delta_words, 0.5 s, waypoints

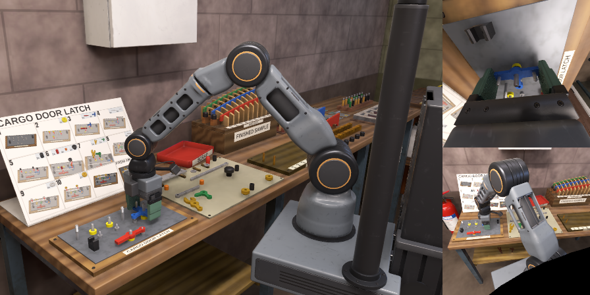R -194 524 980, 0 100 0, 76 0 -65, 75. Base. Camera 562, 1 33 94, 100 -3 0

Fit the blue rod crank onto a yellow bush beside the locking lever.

R down 7 open 15 B500500500
